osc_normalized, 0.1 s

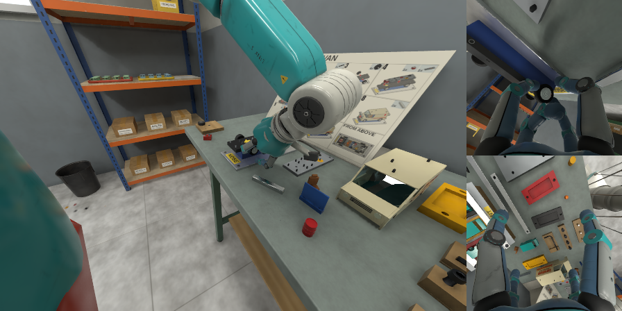R 354 -276 253, 0 0 -100, 0 100 0, 126, tips 0 -73 123, 72 0 123, 0 72 123, -72 0 123. L 446 251 50, 29 65 -70, -30 -63 -71, 0, tips 0 30 123, 19 0 125, 0 17 79, -20 0 122. Base. Head 42 32. Camera 144 59 251, 63 56 -53, 66 -75 0

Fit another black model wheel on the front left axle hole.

[0.000, 0.000, 0.000, 0.000, 0.000, 0.000, -1.00, 0.000, 0.000, 0.000, 0.000, 0.000, 0.000, 0.000, 0.000, 0.000, 0.000, 0.000, 0.000, 0.004, 0.011, 0.002, 0.000, 0.000, 0.000, 1.00, 0.000, 0.000, 0.000, 0.000, 0.000, 0.000, 0.000, 0.000, 0.000, 0.000, 0.000, 0.000, 0.000, 0.000, 0.000, 0.000, 0.000]
